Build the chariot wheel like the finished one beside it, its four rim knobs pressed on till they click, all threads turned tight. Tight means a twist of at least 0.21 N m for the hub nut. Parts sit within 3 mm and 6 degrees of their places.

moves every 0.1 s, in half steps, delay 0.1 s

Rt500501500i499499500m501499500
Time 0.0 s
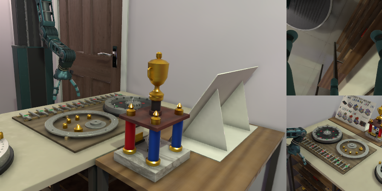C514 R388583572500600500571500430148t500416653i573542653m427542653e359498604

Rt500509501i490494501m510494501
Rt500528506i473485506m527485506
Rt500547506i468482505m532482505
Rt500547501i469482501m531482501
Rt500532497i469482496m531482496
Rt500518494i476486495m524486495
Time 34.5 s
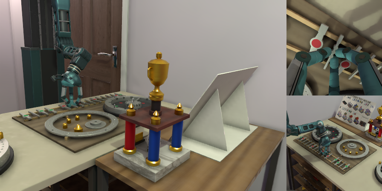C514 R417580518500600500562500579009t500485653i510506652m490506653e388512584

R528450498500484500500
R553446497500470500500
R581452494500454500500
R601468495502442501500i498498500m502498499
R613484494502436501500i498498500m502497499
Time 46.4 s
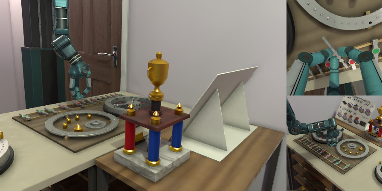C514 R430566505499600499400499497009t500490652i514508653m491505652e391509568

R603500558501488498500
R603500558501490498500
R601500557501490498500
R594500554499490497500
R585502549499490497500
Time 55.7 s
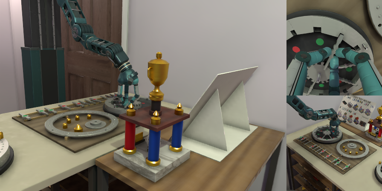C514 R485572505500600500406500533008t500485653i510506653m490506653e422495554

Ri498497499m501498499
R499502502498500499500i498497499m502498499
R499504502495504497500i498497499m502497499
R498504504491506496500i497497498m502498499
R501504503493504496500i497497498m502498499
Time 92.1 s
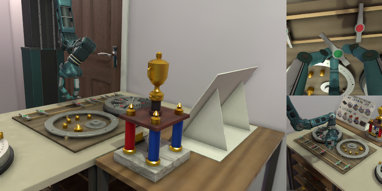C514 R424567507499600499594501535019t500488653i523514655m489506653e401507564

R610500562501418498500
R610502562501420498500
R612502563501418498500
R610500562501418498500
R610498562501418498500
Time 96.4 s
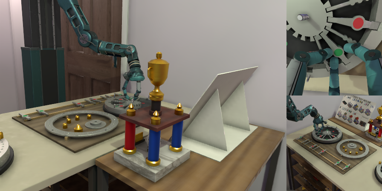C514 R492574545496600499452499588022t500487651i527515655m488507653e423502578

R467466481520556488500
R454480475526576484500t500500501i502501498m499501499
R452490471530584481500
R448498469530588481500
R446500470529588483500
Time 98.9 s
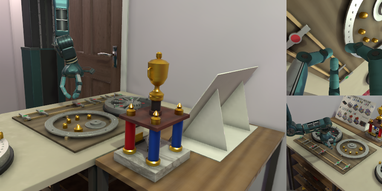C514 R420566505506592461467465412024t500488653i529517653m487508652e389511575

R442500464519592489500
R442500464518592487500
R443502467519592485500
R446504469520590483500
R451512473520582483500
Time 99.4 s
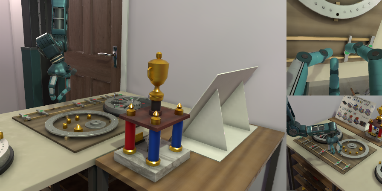C514 R405566496491597480409484463024t500488653i529517653m487508652e386510567

R456518476518576482500
R467526481514564485500
R476530486511552488500
R486534493505532494500
R494532499501514498500
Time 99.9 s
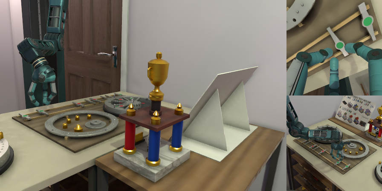C514 R395572491499600499403499524024t500488653i529517653m487508652e382508562

R500520500
hold
hold
hold
R500506500500498500500
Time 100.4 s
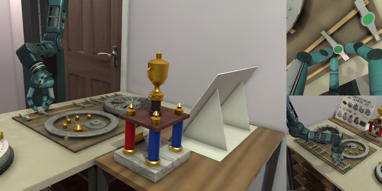C514 R394576491500600500405500530024t500488653i529517653m487508652e381508561

R501510498500496500500
R501514498
R501516498
R502516501
R500510500
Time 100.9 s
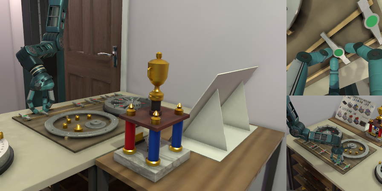C514 R394579491500600500404500528024t500488653i529517653m487508652e381508560

R500506500
R500502500
hold
hold
Ri494497501m503498500
hold
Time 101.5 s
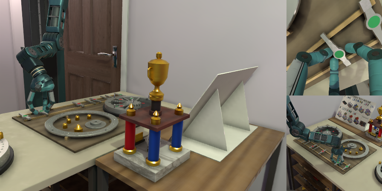C514 R394580491500600500404500528024t500488653i529517653m487508652e381507560

Ri494496500
Ri492496499
Rt500501500i492495498m502499500
hold
Rt500502499m504498499
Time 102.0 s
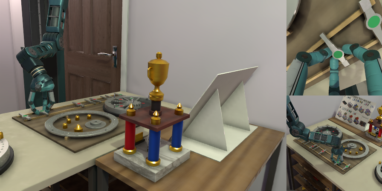C514 R394580491500600500404500528019t500487653i523513654m488507653e381507560

Rt500503498m505497498
Rt500504498m505497497
Rt500505498m506497497
hold
hold
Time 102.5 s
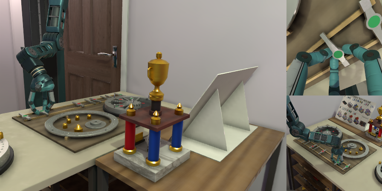C514 R394580491500600500404500528018t500488652i523513654m489506653e381507560

R502480501
R507460504500498500500
R526446511500492500500
R549444522500484500500
R577456534500478500500
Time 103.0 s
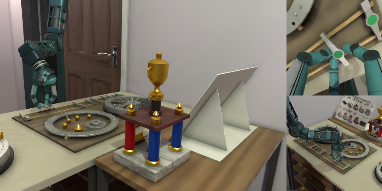C514 R398572492500600499403500525018t500488652i523513654m489506653e382508562

R596470541502472501500
R605486544502468501500
R607496545501466498500
R608500548501468498500
R606498547501468498500
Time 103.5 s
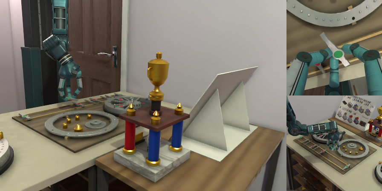C514 R420567502499600500400499501018t500488652i523513654m489506653e388509567

R607498545501468498500
R607500545501466498500
R609500546501466498500
R605500544501468498500
R597500542501472498500
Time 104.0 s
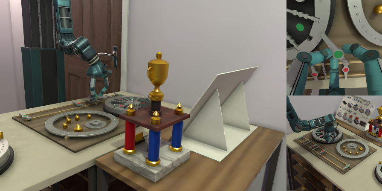C514 R449567514499600500404499471018t500488652i523513654m489506653e398508565

R586502539501474498500
R571508531499478497500
R554518522498484499500
R529526513500490500500
R512528504
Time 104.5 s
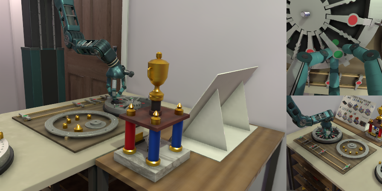C514 R470569524499600499413499451018t500488652i523513654m489506653e409504563

R500518500
R498506499
hold
R500500500
hold
R500502500498500499500
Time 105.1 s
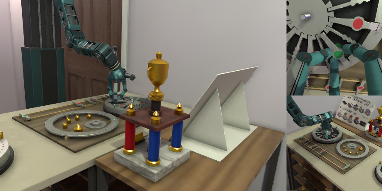C514 R471573524500600500413500450018t500488652i523513654m489506653e410503562

R500502500496498500500
R500502500
R500504500
R500506500
R500508500
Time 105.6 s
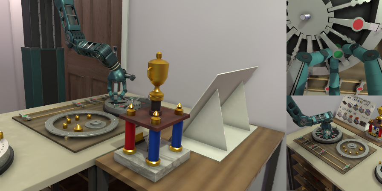C514 R471573524500600498414499449018t500488652i523513654m489506653e410504562

R500508500
R500506500
hold
hold
R499500502t500499500i505503500m498501500
Ri506504500m496502500
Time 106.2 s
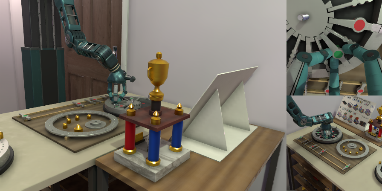C514 R471575524500600498414499449018t500488652i523513654m489506653e410503562

Ri506503500m495503500
R500500500m498501500
Rt500501500i502501500m501500500
Ri500500501m503499501
Ri499499501
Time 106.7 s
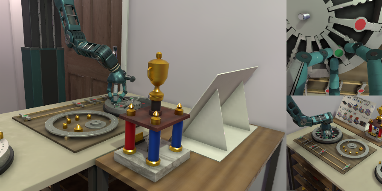C514 R471575524500600498414499449024t500488652i528516654m486508653e410504562

Ri497499501m501499500
Ri497498501
Ri498499500
Ri500500499
Ri501501498
R500498500i503502499
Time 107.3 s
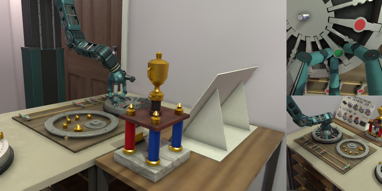C514 R471575524500600498414499449021t500488653i526515655m488507653e410504562

R500490500i501501500
R500480500
R500480500
Ri500500499m499501500
hold
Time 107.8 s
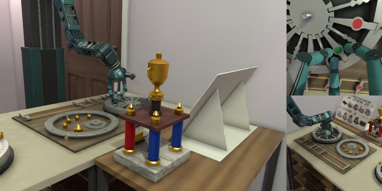C514 R471572524500600498414499449022t500488653i528516654m488507653e410504562

R500500500t500495500i495497499m497502499
R500486500t500492500i490494499m495503499
R499468502
R492464525500494500500t500496500
R482472558500486500500
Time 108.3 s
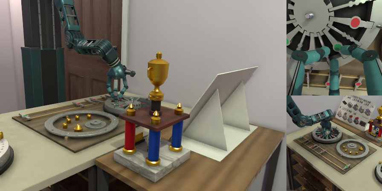C514 R471568524500600498414499449024t500481653i519511653m483510652e409504563

R472484587502480501500
R467492602502476501500
R465498610502474501500
R465502610504472502500
R467510602504474502500
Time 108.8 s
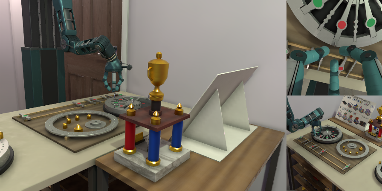C514 R463564548500600498426499433024t500480653i517510652m482510652e399510576

R471520588502478501500
R476532571503484499500
R485540548503488499500
R491542527
R497538510
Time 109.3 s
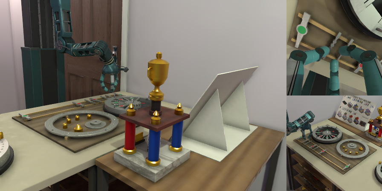C514 R457572567500600500438500422024t500480653i517510652m482510652e389512586

R500524500
R501510498
hold
hold
R498504499500502500500
R498510499500504500500
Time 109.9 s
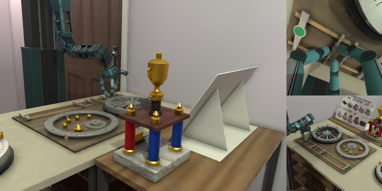C514 R457576568500600500438500422024t500480653i517510652m482510652e389512586

R498516499
R498516499
R500514500
R500510500
R500506500
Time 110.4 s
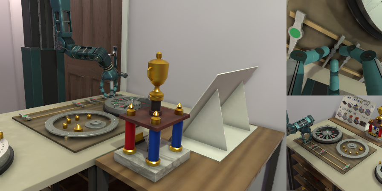C514 R456579567500600500436500423024t500480653i517510652m482510652e388512586

hold
hold
hold
Rt500505500i496498500m504498500
hold
Rt500505500i496498500
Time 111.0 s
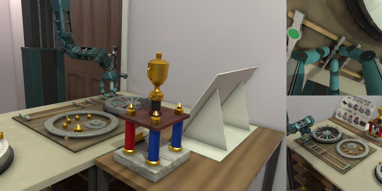C514 R456580567500600500437500423020t500482653i516509652m484509652e389512586

Rt500505500i496497500m504498500
Rt500505500i496497500m504498500
Rt500501500i495497500m504498500
Rt500500499i499500500m505497500
Ri500500499
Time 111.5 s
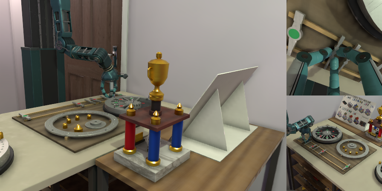C514 R456580567500600500437500423011t500486653i511507653m488507653e389512586

Rt500503499i497498499m501499499
Rt500505498i495497498m502499498
R500490500
R500470500m503498498
R503444499
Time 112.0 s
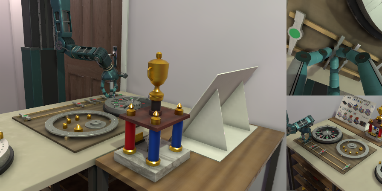C514 R456579567500600500437500423010t500486653i511506653m489506653e388512586

R505420494500502500500
R511402488500504500500
R515390479
R522388469501506503500
R531390457501508503500
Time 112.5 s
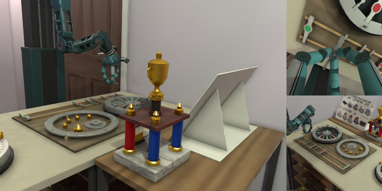C514 R459555564501600500435500424009t500486653i510506653m489506652e391512585

R539398446500512500500
R546410436500514500500
R556428425500516500500
R564446413499518502500
R567468406500518500500
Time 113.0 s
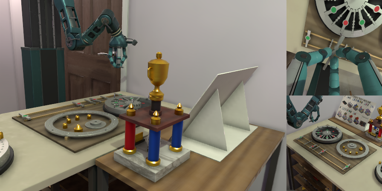C514 R470532548500600500426500433009t500486653i510506653m489506652e408507572

R569486403500518500500
R570496401500520500500
R572500402498520499500
R568502404498520499500
R563502411498518499500
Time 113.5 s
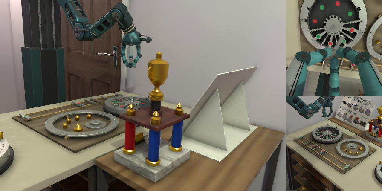C514 R489529523499600501416500447009t500486653i510506653m489506652e425493555

R555506422497516496500
R546514436497512496500
R532524458498508499500
R516532481498504499500
R504530497
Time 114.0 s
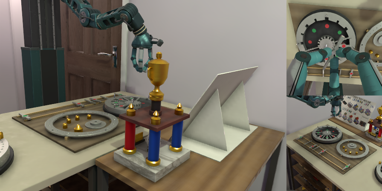C514 R500532506499600501410500457009t500486653i510506653m489506652e435477543

hold
hold
Ri497497498m502498499
Ri497497498m502498499
R500504500i497497498m502498499
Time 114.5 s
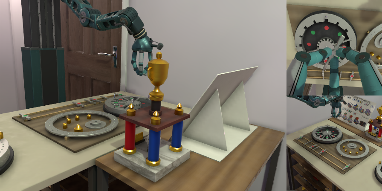C514 R500535506500600500410500457009t500486653i510506653m489506652e435477543

R500512500i497497498m502498499e500512500
R500526500i497497499m502498499e500528500
R500538500i497497499m502498499e500542500
R500548500i497497499m502498499e500546500
R500556500i497497498m502498499e500544500
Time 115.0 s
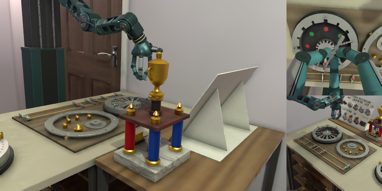C514 R500541506500600500410500457010t500486653i511506653m489506653e435481543

R500552500i497497498m502498499e500542500
R500546500i497497498m502498499e500542500
R500542500e500544500
R500542500e500544500
R500540500e500544500
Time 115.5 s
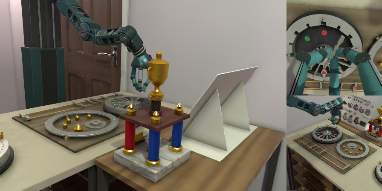C514 R500554506500600500410500457010t500486653i510506653m489506653e435493543

R500544500i497497498m502497499e500544500
R500542500i497497498m502497499e500544500
R500544500i497497498m502497499e500544500
R500542500i497497498m502497498e500544500
R500542500i497497498m502497498e500544500
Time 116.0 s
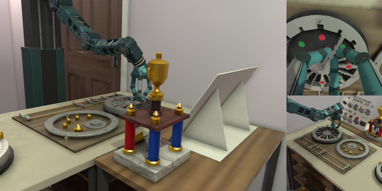C514 R500566506500600500410500457009t500486653i510506653m489506653e435504543

R500536500i497497499m502498499e499546502
R500526500i497497498m501498499e499540502
Ri497497498m501498499
Ri497497498m502497499
Ri497497499m502497499
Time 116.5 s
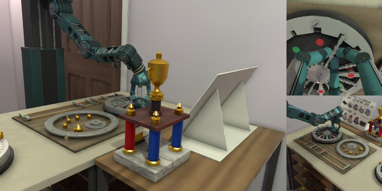C514 R500572506500600500410500457010t500486653i510506653m489506652e435514543

Ri497497499m502497499
Ri497497498m502497499
R500502500i497497498m502497499
R500504500498498499500i497497498m502497499
R499506502496498498500i497497498m502497499
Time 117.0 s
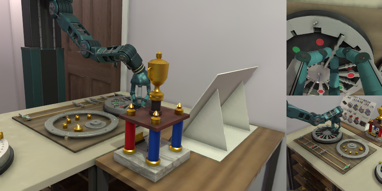C514 R500572506500600500410500457009t500486653i510506653m489506653e435514543

R501508503i497497498m502497499
R501508503i497497498m502497498
R500508500i497497498m502497498
R500510500i497497498m502497498
R500508500i497497498m501498499
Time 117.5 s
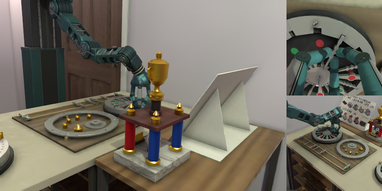C514 R500574506501600499410500456009t500486653i510506653m489506652e435515543

Ri497497498m501498499
R500500500i497497499m502498499
Ri497497499m502497499
Rt500503499i498498499m501498499
Rt500501500i499499499m501499500
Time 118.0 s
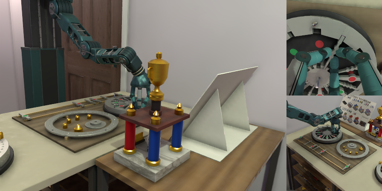C514 R500575507501600499410500456010t500486653i510506653m489506653e435515543

Rt500499500i500500499m499500500
Ri501501500m499501500
Rt500498500i502501500m498501500
Rt500498500i502501500m497502500
Rt500495500i505503500m495503500
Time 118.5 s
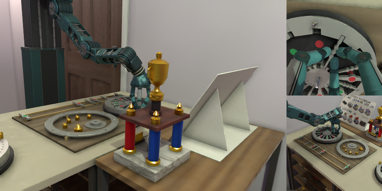C514 R500575506501600499410500456013t500483653i512507653m488507653e435515543

Ri506503500m495503500
hold
Rt500500499
R500498500
R498482499
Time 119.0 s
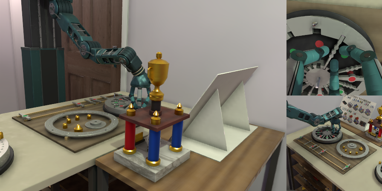C514 R500575506501600499410500456025t500480653i518510653m482510653e435515543

R495464502
R473458513500506500500i500500499
R445462528500514500500
R419476542502522501500
R401490551502526501500
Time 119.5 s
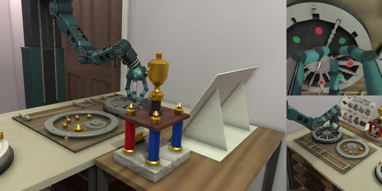C514 R493567510501600498408500462024t500480652i518510652m482510653e430522547

R392500555502528501500
R392502555502530501500
R392502555502530501500
R392502555501528503500
R392502555503528504500
